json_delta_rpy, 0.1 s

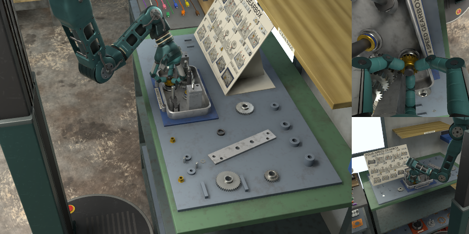R 374 160 916, 1 0 -100, -64 77 -1, 22, tips 0 -21 135, 15 9 136, -17 10 136. Base. Camera 151 -1169 1941, 14 73 -66, 98 -19 -1

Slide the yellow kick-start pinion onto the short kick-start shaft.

{"arm": {"position": {"x": 0.1, "y": 0.0, "z": -0.5}, "grip": 0.05, "thumb": {"thumb_x": 0.0, "thumb_y": -4.9, "thumb_z": 3.2}, "index": {"index_x": 6.0, "index_y": 4.0, "index_z": 7.0}, "middle": {"middle_x": -8.0, "middle_y": 5.0, "middle_z": 7.0}}}
